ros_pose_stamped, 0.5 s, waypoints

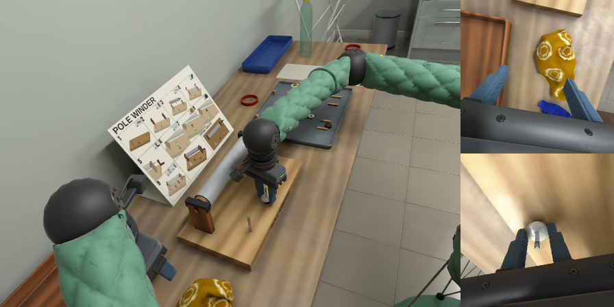R 599 245 61, -1 0 -100, 100 1 -1, 30. L 546 622 258, 18 -22 -96, -96 -26 -12, 82. Base. Camera 182 702 732, 59 -50 -63, -72 -68 -13
right_pose: {position: {x: 0.5990, y: 0.2450, z: 0.0606}, orientation: {x: -0.702, y: -0.712, z: 0.002, w: 0.002}}
right_gripper: {position: 0.0301}
left_pose: {position: {x: 0.5455, y: 0.6217, z: 0.2577}, orientation: {x: 0.782, y: -0.607, z: 0.141, w: 0.032}}
left_gripper: {position: 0.0819}
base: {forward: 0.0000, left: 0.0000, turn_left: 0.000}

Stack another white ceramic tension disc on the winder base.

right_pose: {position: {x: 0.5992, y: 0.2452, z: 0.0601}, orientation: {x: -0.702, y: -0.712, z: 0.003, w: 0.002}}
right_gripper: {position: 0.0601}
left_pose: {position: {x: 0.5457, y: 0.6217, z: 0.2577}, orientation: {x: 0.782, y: -0.607, z: 0.141, w: 0.032}}
base: {forward: 0.0000, left: 0.0001, turn_left: 0.000}
